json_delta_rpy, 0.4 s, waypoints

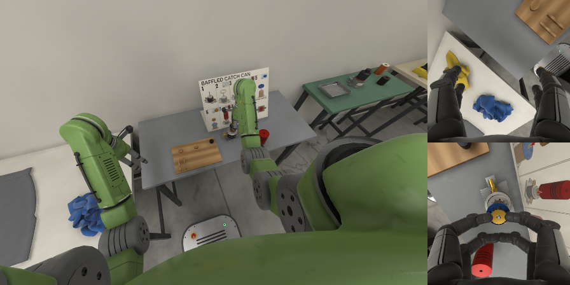R 566 -304 91, 1 0 -100, 96 -29 0, 17, tips 18 -16 131, 18 17 131, -18 5 127, -18 -6 126. L 483 235 196, 26 3 -97, -76 -61 -22, 126, tips 18 74 147, 18 -74 147, -18 -74 147, -18 74 147. Base. Head -17 57. Camera 100 -22 746, 51 -16 -84, -30 -95 0

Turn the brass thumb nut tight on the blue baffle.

{"right": {"position": {"x": -4.5, "y": 2.1, "z": -1.2}, "rotation": {"roll": -0.4, "pitch": 0.3, "yaw": -15.8}, "grip": 0.02, "thumb": {"thumb_x": 0.3, "thumb_y": 19.1, "thumb_z": -13.3}, "index": {"index_x": 0.0, "index_y": -30.1, "index_z": -20.6}, "middle": {"middle_x": 0.0, "middle_y": -16.9, "middle_z": -12.6}, "ring": {"ring_x": 0.0, "ring_y": 17.1, "ring_z": -12.3}}, "left": {"position": {"x": 0.0, "y": 0.3, "z": -0.1}}, "base": {"forward": -0.1, "left": 0.0, "turn_left": 0.0}}
